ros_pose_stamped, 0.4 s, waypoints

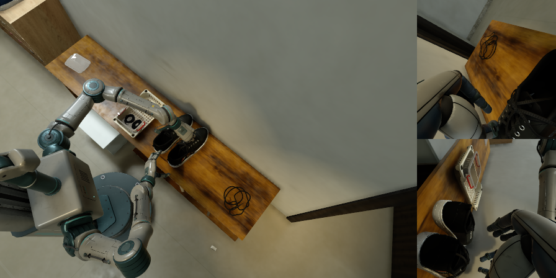R 442 -1 586, 74 12 -66, -7 99 11, 93, tips 15 -10 122, 22 103 119, 4 105 123, -12 106 119, -29 101 99. L 616 88 548, 26 11 -96, -37 93 1, 1, tips 15 -33 122, 16 -62 122, 6 -36 87, -9 -31 78, -18 -32 70. Camera 466 -383 1849, 18 31 -94, 91 -42 4
right_pose: {position: {x: 0.4415, y: -0.0007, z: 0.5861}, orientation: {x: -0.009, y: 0.911, z: 0.062, w: 0.408}}
right_gripper: {position: 0.0931}
right_thumb: {thumb_x: 0.0147, thumb_y: -0.0098, thumb_z: 0.1219}
right_index: {index_x: 0.0215, index_y: 0.1031, index_z: 0.1192}
right_middle: {middle_x: 0.0039, middle_y: 0.1051, middle_z: 0.1229}
right_ring: {ring_x: -0.0125, ring_y: 0.1059, ring_z: 0.1195}
right_little: {little_x: -0.0287, little_y: 0.1014, little_z: 0.0985}
left_pose: {position: {x: 0.6159, y: 0.0881, z: 0.5480}, orientation: {x: -0.184, y: 0.972, z: 0.031, w: 0.141}}
left_gripper: {position: 0.0006}
left_thumb: {thumb_x: 0.0152, thumb_y: -0.0333, thumb_z: 0.1217}
left_index: {index_x: 0.0158, index_y: -0.0619, index_z: 0.1222}
left_middle: {middle_x: 0.0063, middle_y: -0.0360, middle_z: 0.0869}
left_ring: {ring_x: -0.0086, ring_y: -0.0313, ring_z: 0.0780}
left_little: {little_x: -0.0184, little_y: -0.0318, little_z: 0.0705}

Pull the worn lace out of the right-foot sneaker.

right_pose: {position: {x: 0.4373, y: 0.0263, z: 0.5689}, orientation: {x: -0.090, y: 0.894, z: 0.043, w: 0.437}}
right_thumb: {thumb_x: 0.0146, thumb_y: -0.0100, thumb_z: 0.1224}
right_index: {index_x: 0.0216, index_y: 0.1032, index_z: 0.1189}
right_middle: {middle_x: 0.0038, middle_y: 0.1048, middle_z: 0.1228}
right_ring: {ring_x: -0.0129, ring_y: 0.1054, ring_z: 0.1195}
right_little: {little_x: -0.0292, little_y: 0.1007, little_z: 0.0988}
left_pose: {position: {x: 0.6154, y: 0.0885, z: 0.5376}, orientation: {x: -0.184, y: 0.972, z: 0.030, w: 0.142}}
left_gripper: {position: 0.0011}
left_thumb: {thumb_x: 0.0151, thumb_y: -0.0325, thumb_z: 0.1221}
left_index: {index_x: 0.0156, index_y: -0.0620, index_z: 0.1225}
left_middle: {middle_x: 0.0066, middle_y: -0.0363, middle_z: 0.0871}
left_ring: {ring_x: -0.0089, ring_y: -0.0309, ring_z: 0.0777}
left_little: {little_x: -0.0182, little_y: -0.0320, little_z: 0.0711}
